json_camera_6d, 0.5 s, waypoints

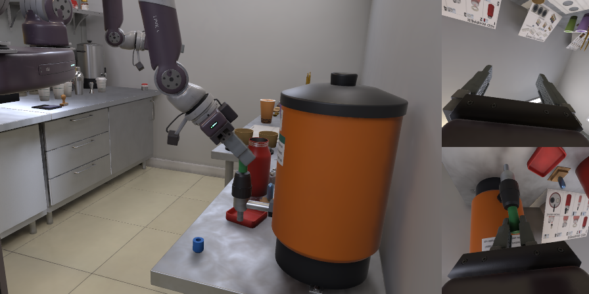R 53 18 762, 67 69 29, -12 -28 95, 21. L -149 -357 1289, 97 10 22, -19 -29 94, 94. Base. Camera 430, 4 -96 -27
{"right": {"position": [0.053, 0.018, 0.762], "rotation": [-0.734, 0.671, 0.103, -0.121, -0.279, 0.953], "gripper": 0.021}, "left": {"position": [-0.149, -0.357, 1.289], "rotation": [-0.162, 0.952, 0.259, -0.186, -0.287, 0.940], "gripper": 0.094}, "base": [0.000, 0.000, 0.000]}

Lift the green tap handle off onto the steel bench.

{"right": {"position": [0.035, -0.009, 0.773], "rotation": [-0.730, 0.679, 0.077, -0.158, -0.278, 0.947], "gripper": 0.000}, "left": {"position": [-0.149, -0.357, 1.289], "rotation": [-0.162, 0.952, 0.259, -0.186, -0.287, 0.940], "gripper": 0.094}, "base": [0.000, 0.000, 0.000]}
